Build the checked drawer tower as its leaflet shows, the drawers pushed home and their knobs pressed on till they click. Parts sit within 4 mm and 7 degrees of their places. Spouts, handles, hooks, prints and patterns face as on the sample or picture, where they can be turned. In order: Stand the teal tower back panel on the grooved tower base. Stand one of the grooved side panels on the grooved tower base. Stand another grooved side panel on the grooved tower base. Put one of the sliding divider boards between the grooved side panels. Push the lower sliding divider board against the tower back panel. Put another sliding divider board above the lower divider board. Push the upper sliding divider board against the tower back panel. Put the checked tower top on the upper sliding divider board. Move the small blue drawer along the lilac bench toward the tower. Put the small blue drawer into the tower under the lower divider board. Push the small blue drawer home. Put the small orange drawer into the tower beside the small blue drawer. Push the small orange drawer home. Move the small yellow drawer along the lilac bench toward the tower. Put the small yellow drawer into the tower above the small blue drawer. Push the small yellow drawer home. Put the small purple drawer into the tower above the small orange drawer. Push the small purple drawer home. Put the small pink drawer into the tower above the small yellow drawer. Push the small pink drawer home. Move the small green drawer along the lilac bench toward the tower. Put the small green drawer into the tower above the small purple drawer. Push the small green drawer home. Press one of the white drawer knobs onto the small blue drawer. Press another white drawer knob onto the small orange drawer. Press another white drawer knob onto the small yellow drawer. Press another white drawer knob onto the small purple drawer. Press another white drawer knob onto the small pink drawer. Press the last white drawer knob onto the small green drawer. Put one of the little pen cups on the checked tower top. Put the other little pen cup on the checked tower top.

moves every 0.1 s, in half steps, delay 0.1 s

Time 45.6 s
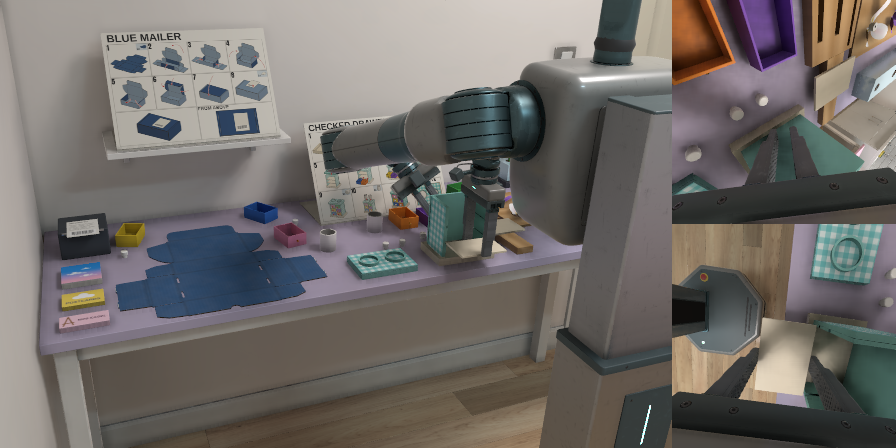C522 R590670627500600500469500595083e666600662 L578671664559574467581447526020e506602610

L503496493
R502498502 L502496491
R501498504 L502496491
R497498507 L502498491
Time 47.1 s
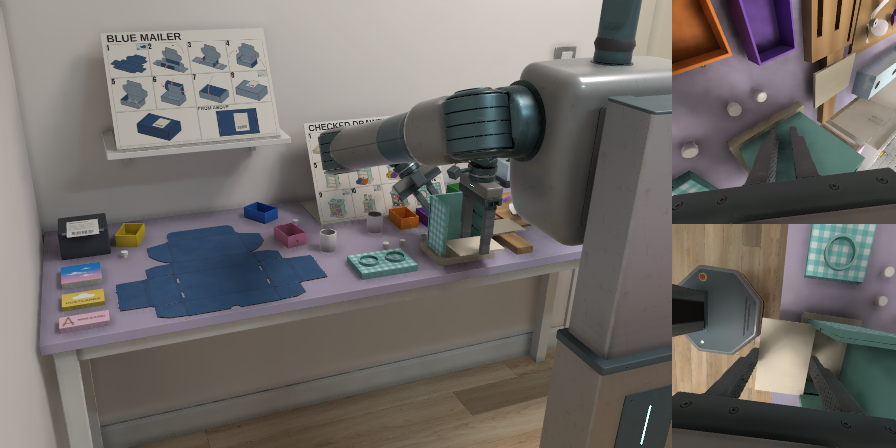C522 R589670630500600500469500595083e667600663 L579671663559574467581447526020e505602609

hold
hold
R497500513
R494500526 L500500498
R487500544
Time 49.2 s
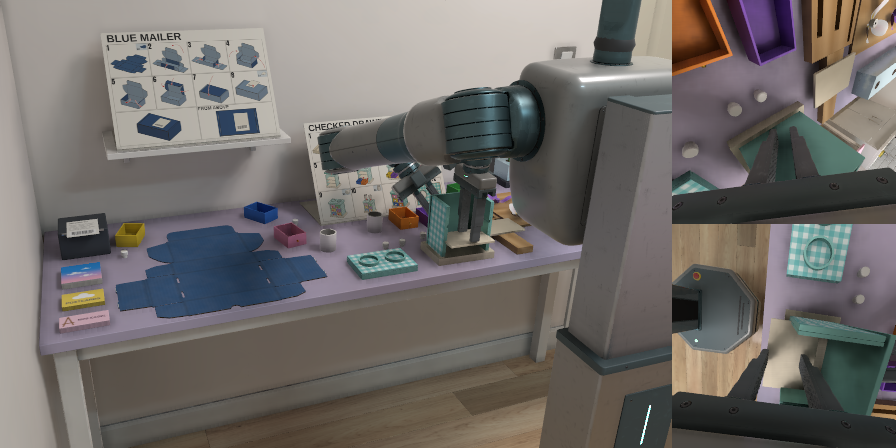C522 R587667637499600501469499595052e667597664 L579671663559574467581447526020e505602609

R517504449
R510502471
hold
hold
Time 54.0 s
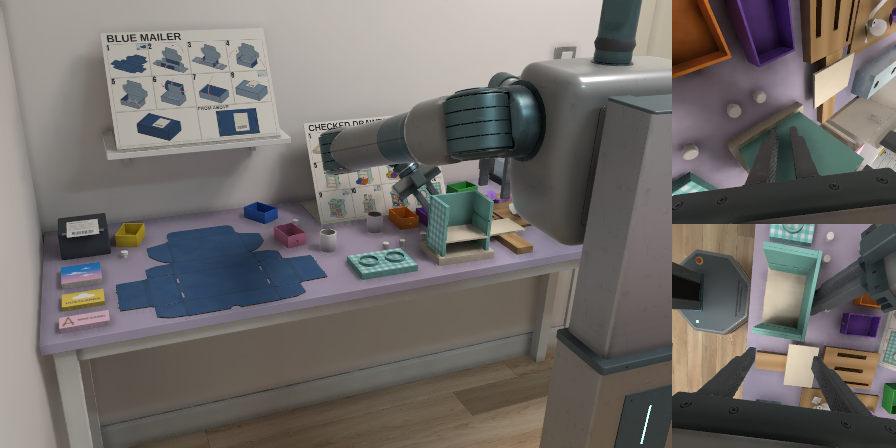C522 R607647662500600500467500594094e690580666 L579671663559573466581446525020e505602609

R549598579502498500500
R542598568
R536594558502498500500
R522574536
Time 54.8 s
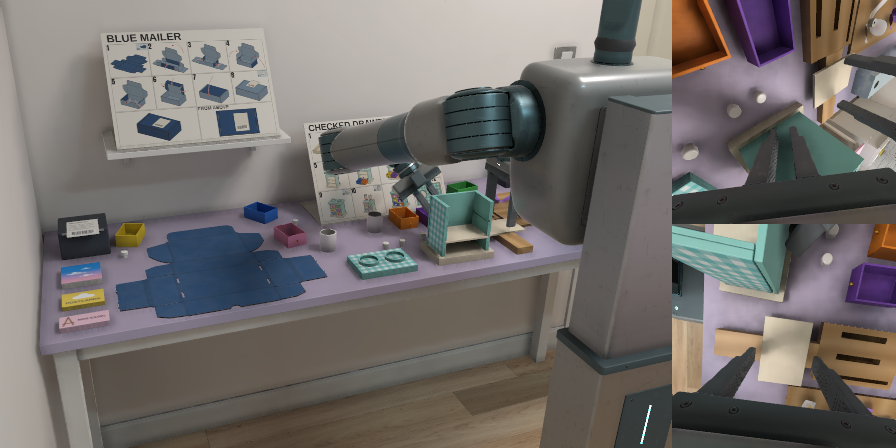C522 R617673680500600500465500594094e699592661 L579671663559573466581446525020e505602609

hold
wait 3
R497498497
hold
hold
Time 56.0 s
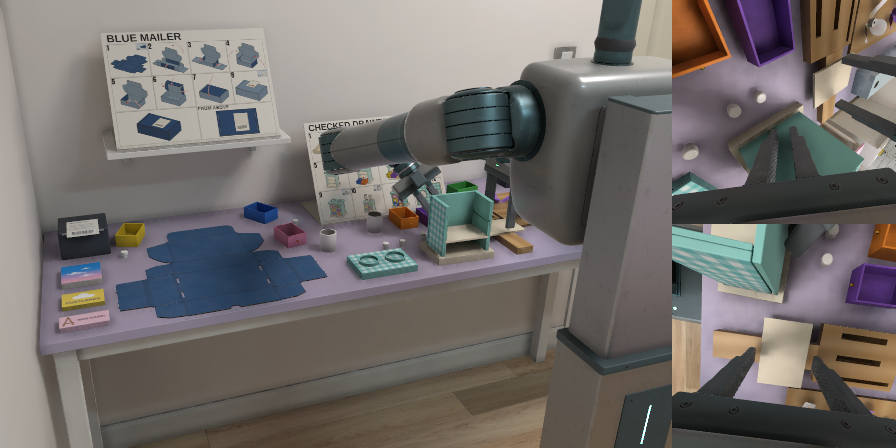C522 R617674680500600500465500594094e699593661 L579671663559573466581446525020e505602609

R500524498
R498514498502500500500
R500506498
hold
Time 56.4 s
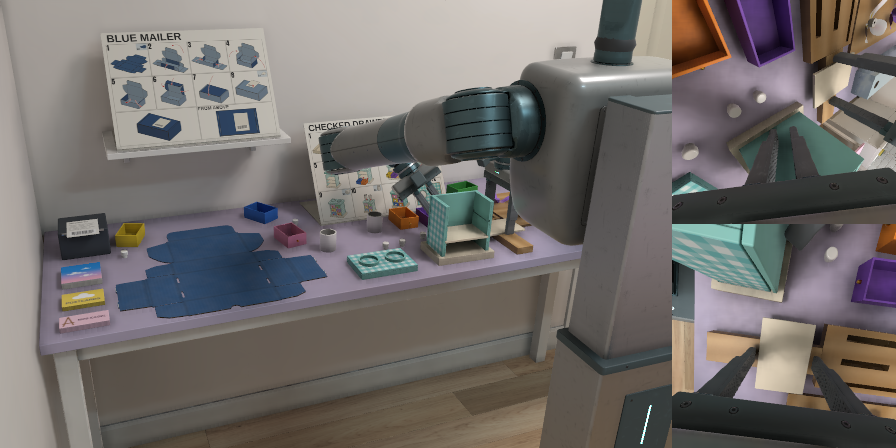C522 R617679680500600500465500594094e698595661 L579671663559573466581446525020e505602609

hold
hold
R500498498500500500460
R500498498500500500460
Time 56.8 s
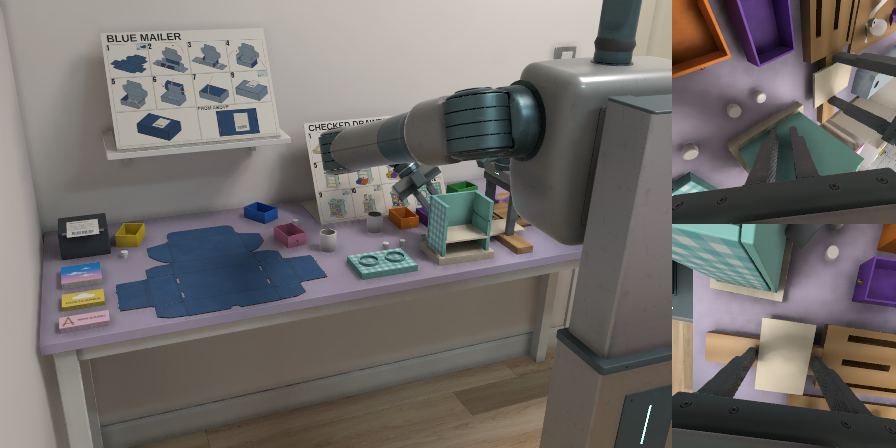C522 R617679680500600500466500594083e698596661 L579671663559573466581446525020e505602609

R500498498500500500460
R500498498500500500490
R500498498500500500490
R500498498500500500490
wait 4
R499486496 L498486502
R499472496 L497474507
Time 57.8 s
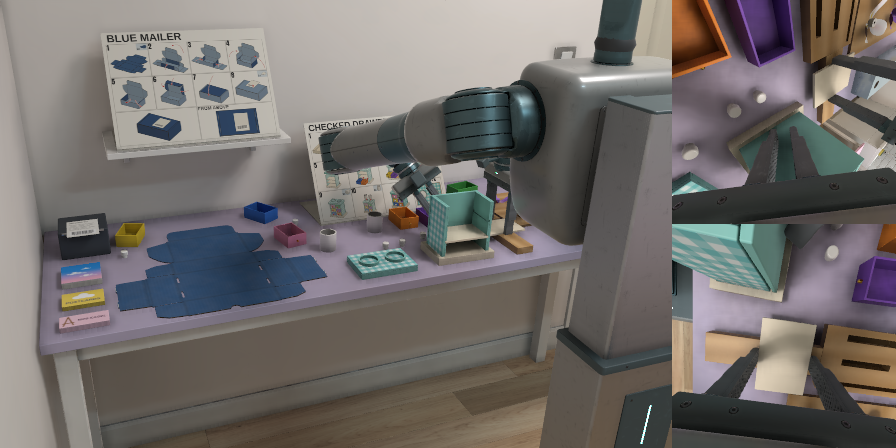C522 R617679680500600500466500594083e698596661 L579671663559573466581446525020e505602609

R502458489 L496460511
R505452476 L495452507e501470512
R511460448 L498450502
R517472420500502500500 L500458498
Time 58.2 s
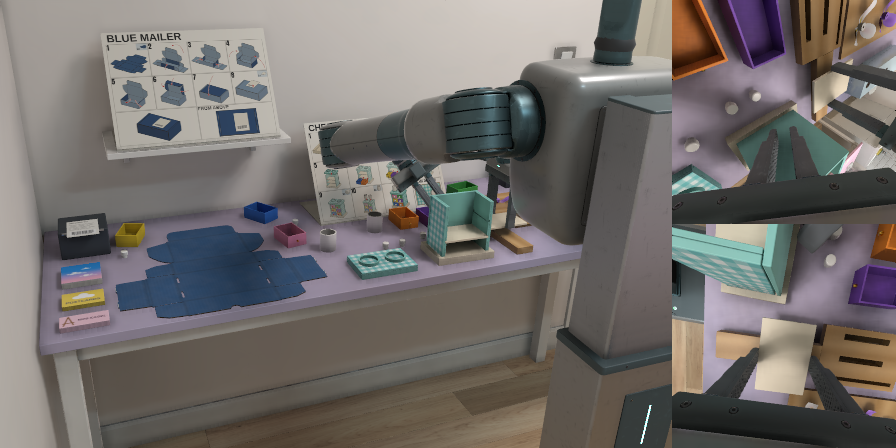C522 R617672676500600501466499594083e700592661 L578663665559573466581446525020e505597611

R521484393e527500492 L501474496
R524486378e527502492
R526486371498502498500
R525484367498504498500
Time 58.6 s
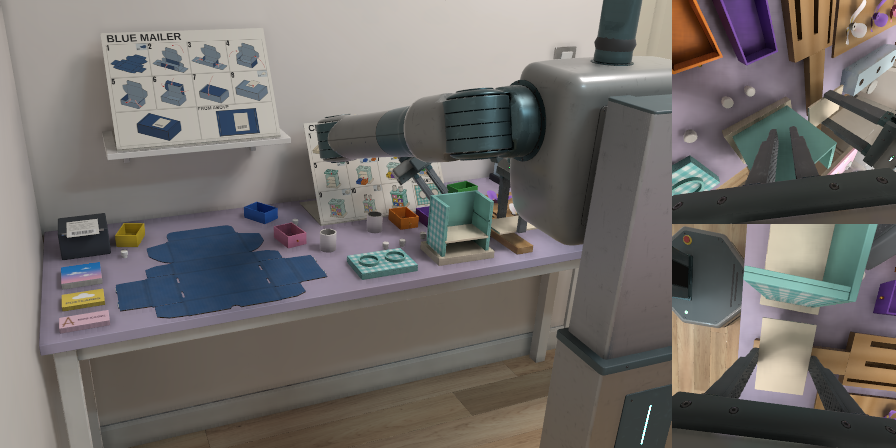C522 R621669660500600501466499594083e705592660 L578660665559573466581447525020e504596611

R518484369
R504480372
R470476386498502500500 L499498496
R435472404
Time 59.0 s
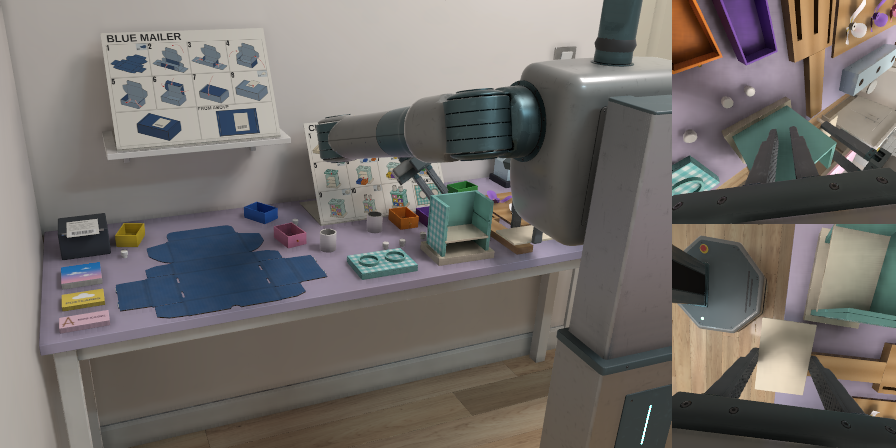C522 R623667637500600501468499595083e706595659 L579660665559573466581447525020e504596611

R402470428e366510526
R386468448
R380470468
R386474478
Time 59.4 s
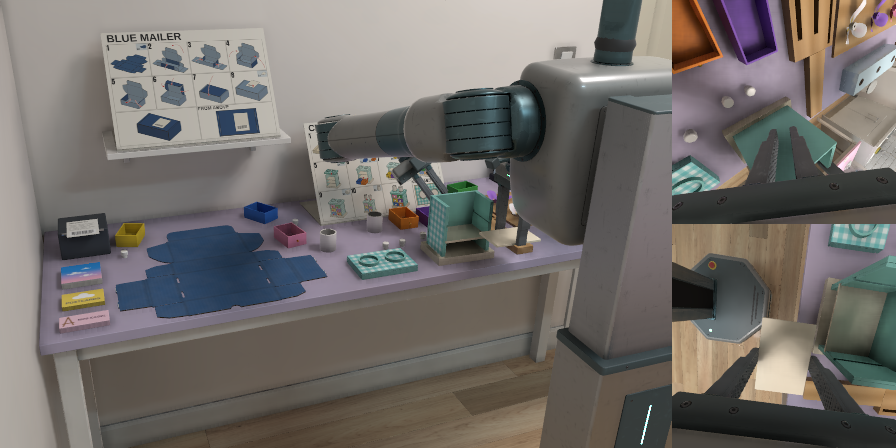C522 R604661625500600500469500595083e679597663 L578660665559573466581446525020e504596611

R408482492
R433490503
R460498515500502502500
R480502521
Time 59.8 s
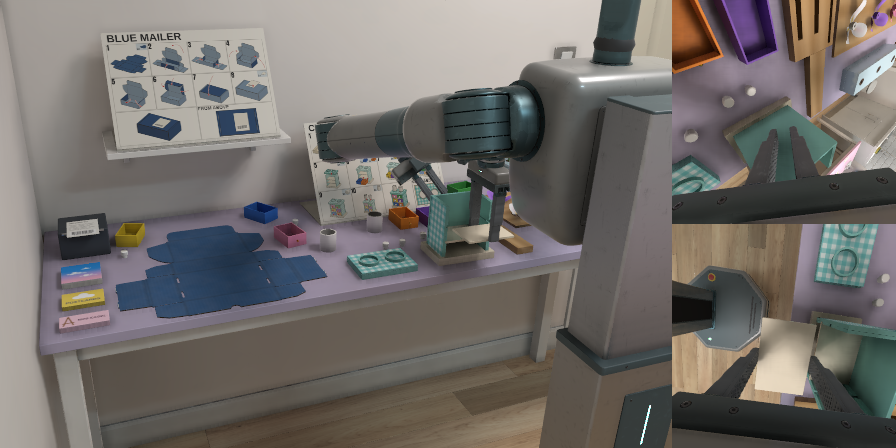C522 R591659625500600500469500595083e666597664 L578660665559573466581446525020e504596611

R494502518
hold
hold
hold
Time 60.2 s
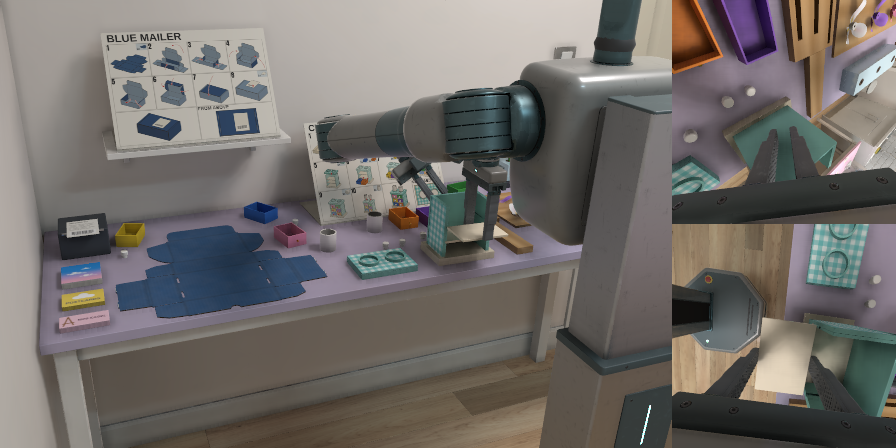C522 R589660627500600500469500595083e666597664 L578660665559573466581446525020e504596611

hold
L502498498500498502500
R502498500 L503498495
R502498502502500498500 L503498493
R501498504 L502498489
R499498506 L502498489
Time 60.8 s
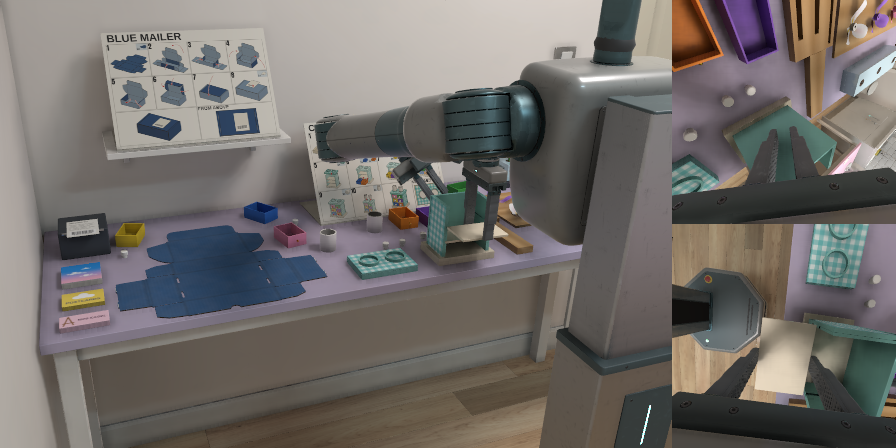C522 R590660628500600500469500595083e666596664 L578660664559574467581447526020e503596610

R496498509 L502498491
R496498511
R496498511
R498498509500500502500 L502498498
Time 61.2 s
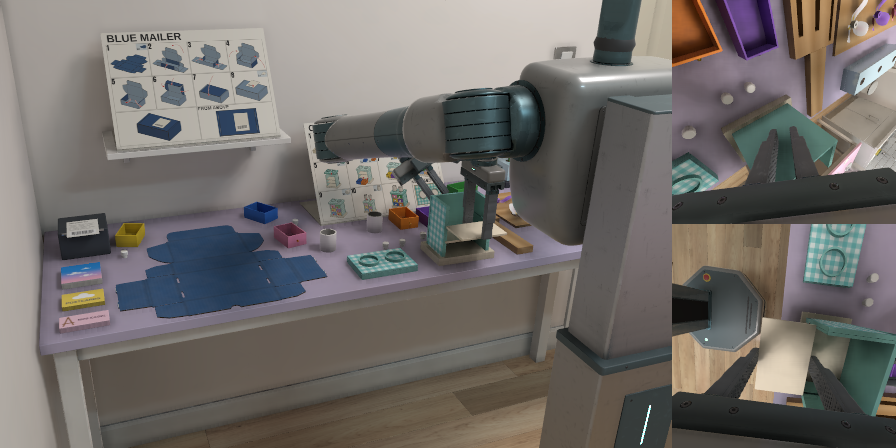C522 R589660629501600500469500595083e665596664 L579660663559574467581447526020e502596610

hold
L502500498498500500500
hold
L502498498
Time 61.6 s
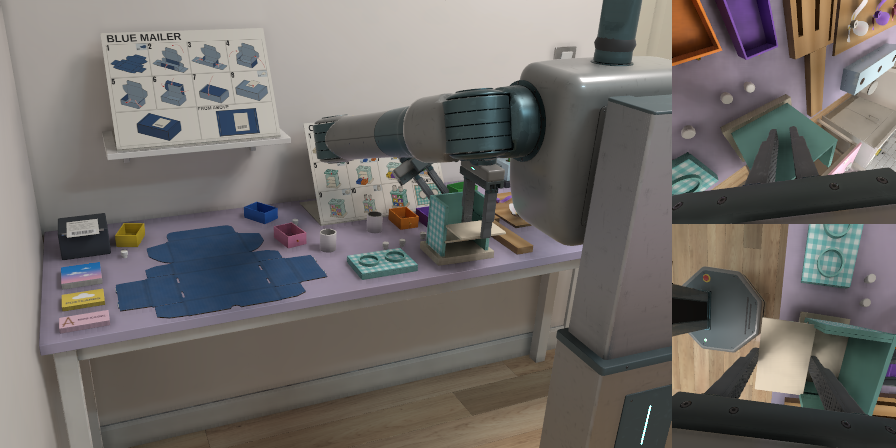C522 R589659630500600500469500595083e666596664 L579660663559574467581447526020e502596610

R500498502
R497498513
R494498526 L502498498500502500500
R489500541
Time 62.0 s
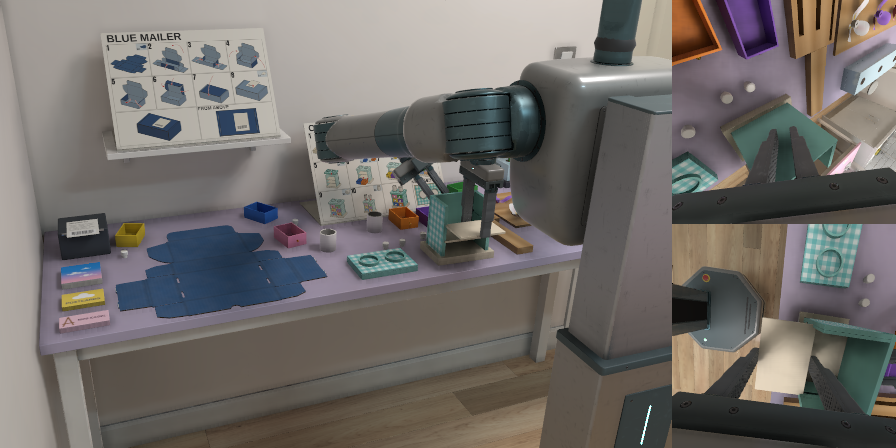C522 R588659631500600500469500595083e666596664 L579660663559573466581447527020e503596610

R485500553
R483500553
R486500546
R491500531502502502500
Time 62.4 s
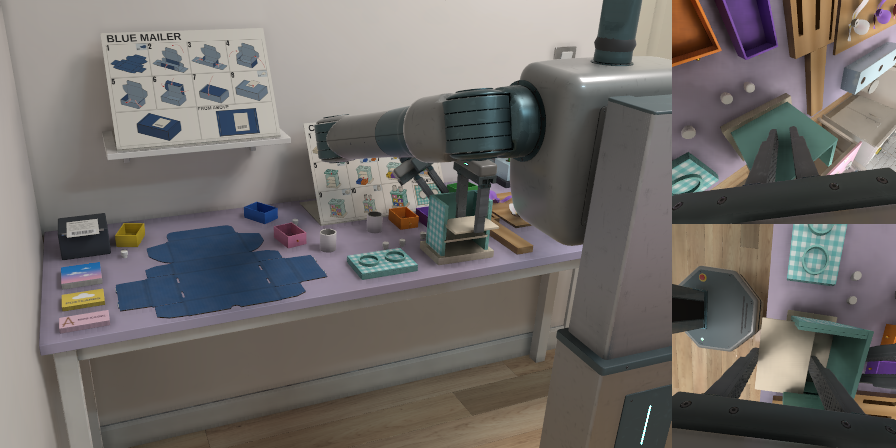C522 R586659639501600499469501595083e666594664 L579660663559574466581447526020e503596610

R496500517502502502510
R498500509502502502509
L500498498
R502498498
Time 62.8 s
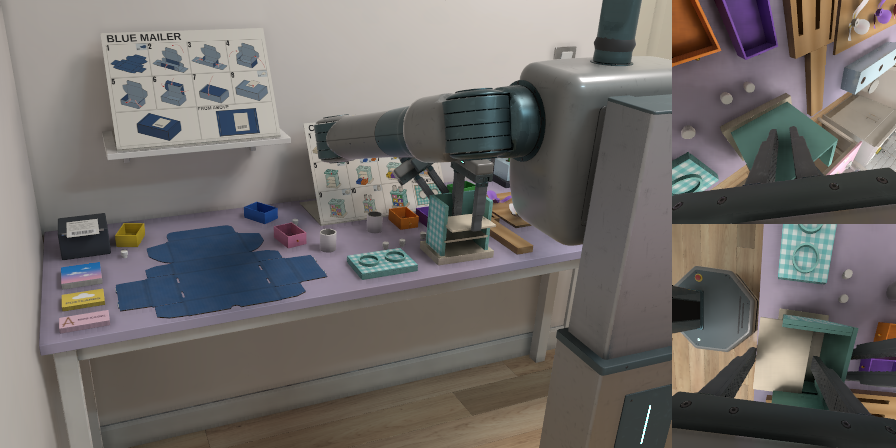C522 R585660642500600500470500595092e666594664 L579660663559573466581447526020e503596610

R502496498
R502488498
R501478496
R506476482
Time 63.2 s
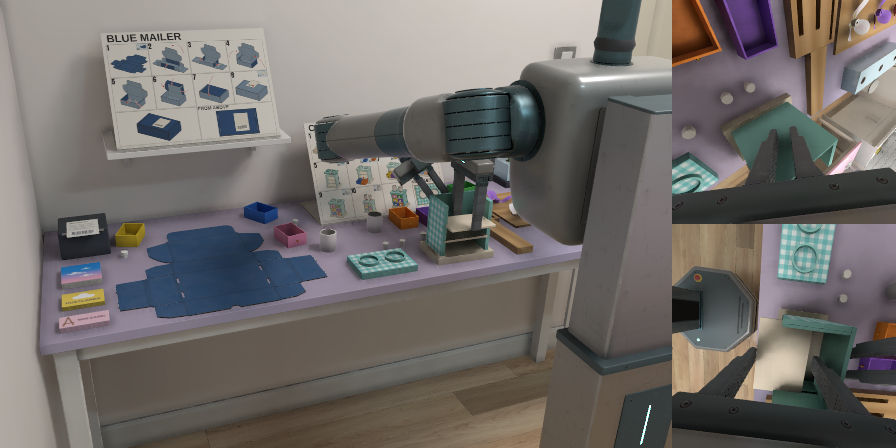C522 R585658642500600500470500595092e666593665 L579660663559573466581447526020e503596610

R512482462500500500460
R519494440500500500460
R524502425500500500460
R521506432500500498468
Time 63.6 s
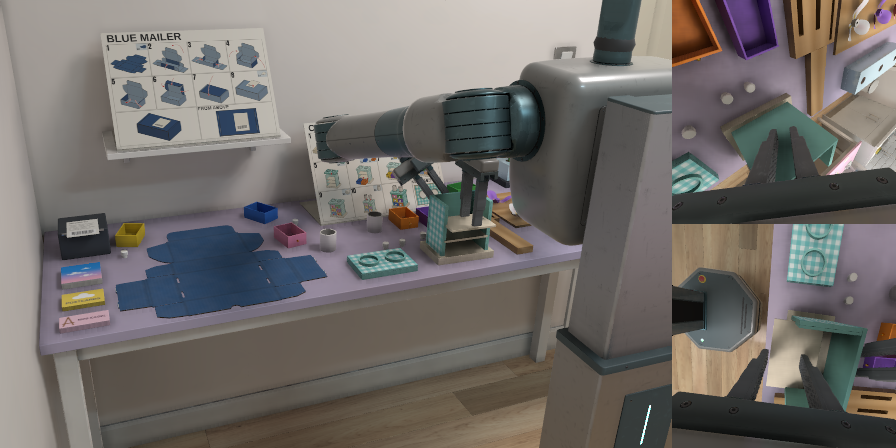C522 R588656634500600501470499595047e666593664 L579660663559573466581447526020e503596610

R517506447
R510502471
hold
hold
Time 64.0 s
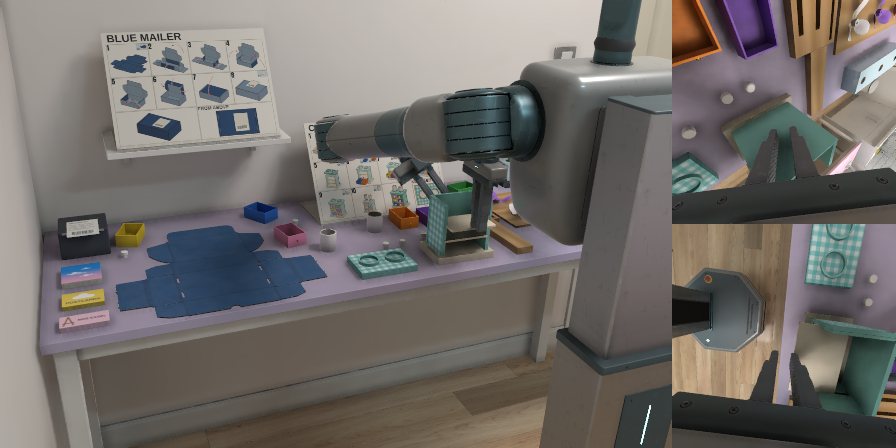C522 R590657627501600501470500595020e665595664 L579660663559573466581447526020e503596610

R502498498500500500480
hold
R500500498 L502498498
R500506498
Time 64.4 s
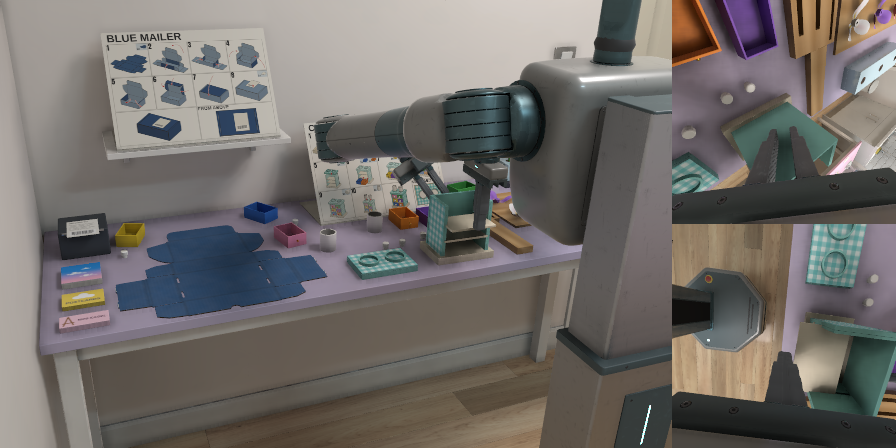C522 R590657627501600500470500595000e665595664 L579660663559573466581447526020e503596610

R501512496
R501516496
R502516498
R498510509
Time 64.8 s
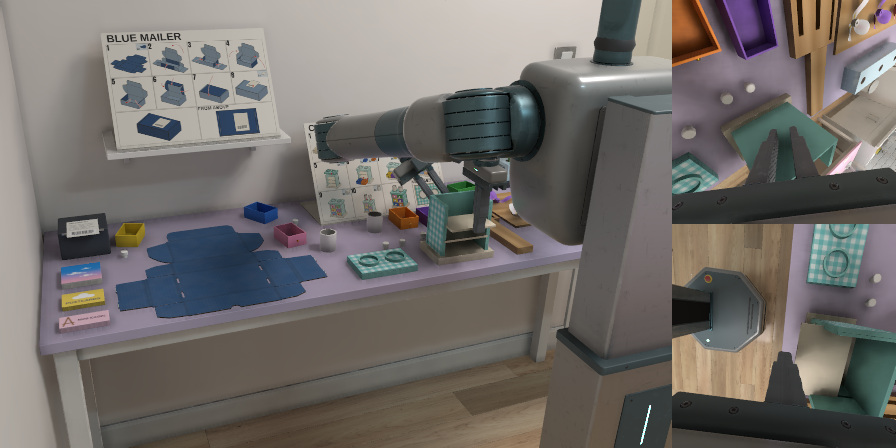C522 R590660627501600500470500595000e665597663 L579660663559573466581447526020e503596610

R495504522
R490500537
R486498546
R486498546500500502500 L503500495
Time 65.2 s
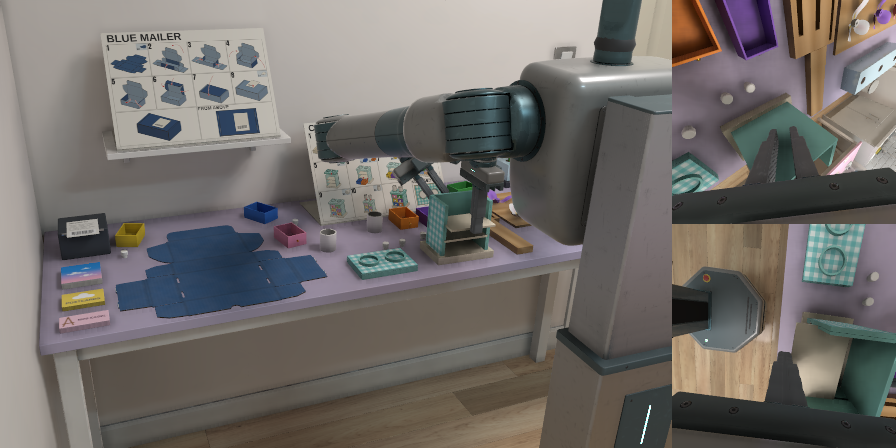C522 R589661631501600500470500595000e666597663 L579660663559574466581447526020e503596610

R487498542 L505502493
R491500531 L505504487500502500500
R493498524 L506504482
R495498515 L508502482
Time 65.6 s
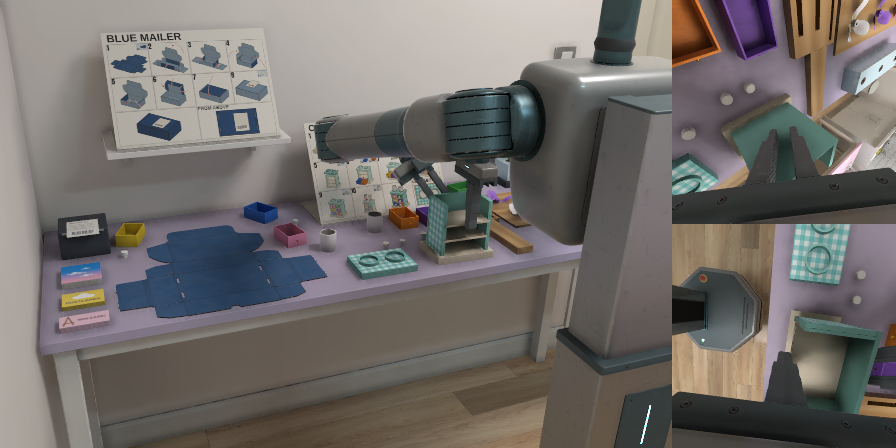C522 R587661637501600499470501595000e666595664 L579660663558574467581447525020e503596610

R497498513
hold
hold
R498498509 L505502487
R500498502 L504500491
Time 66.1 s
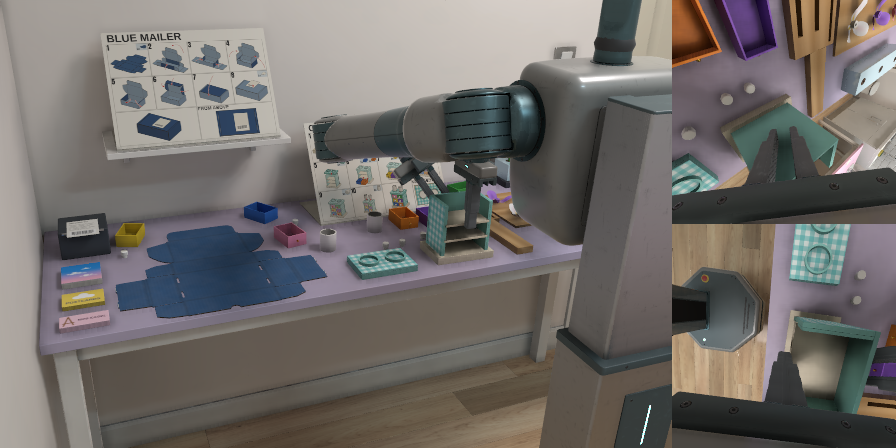C522 R587661637501600498470502595000e667595664 L579660663558575468581447525020e502596609

R502498498 L501498496
R503498495 L500496500
R503498493
hold
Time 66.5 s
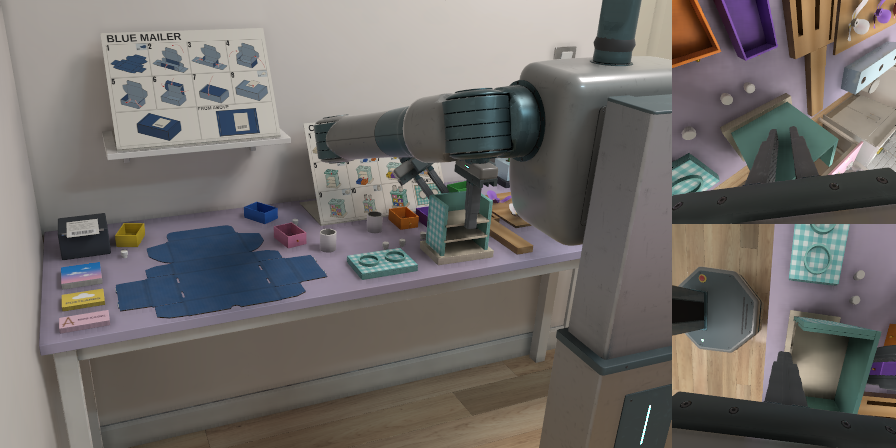C522 R587661637500600500470500595000e667596664 L579660663558574466581447525020e503596610

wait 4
R502500500
hold
hold
R505494487 L497488507
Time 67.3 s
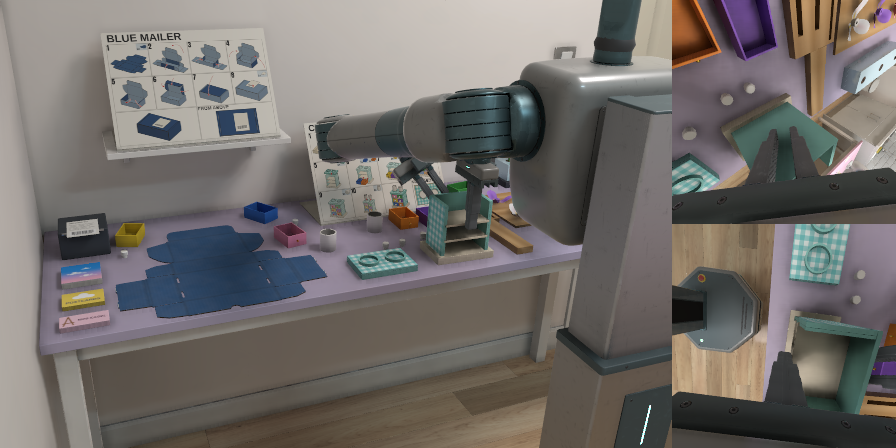C522 R587661636500600500470500595000e667596664 L579660663558574466581447525020e503596610

R513488477 L493476514500498502500
R529478475 L480462519499488506500
R548472485 L465456518496474511540
R575464504e572470508 L445456510492458520540
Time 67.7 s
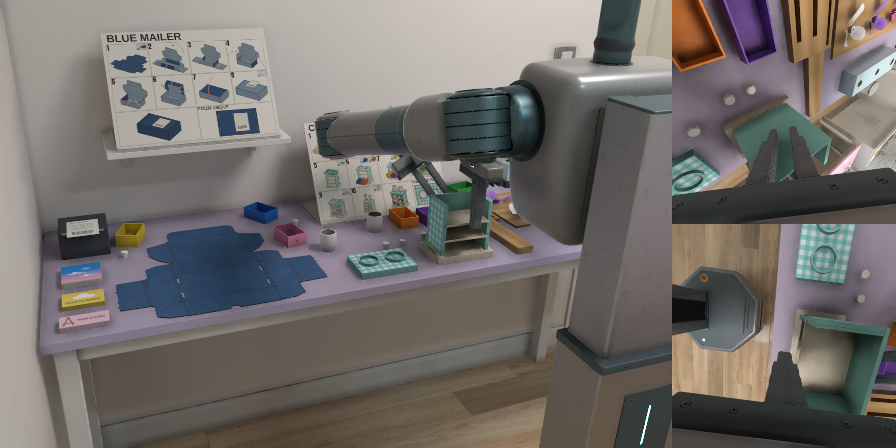C522 R591658633500600500470500595000e670595664 L575655667558575469581450531020e501592610

R599458519 L430462499489446525540
R613452536 L417476478490438529540
R619450545 L410494457489436531540e404452427
R614452560 L405510435489436531540e403456415
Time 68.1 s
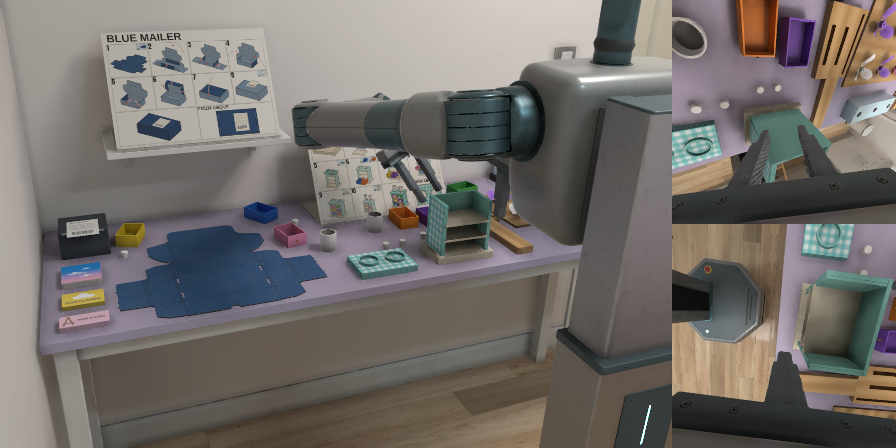C522 R607651637499600500470499595000e684590665 L564651666554582482574464557060e491586604

R607454572 L402522422488436529540e407458406
R597458587 L403530413488436529529e417466406
R589460597 L409530414488436529500e431470413
R585464604 L423532423488436529500
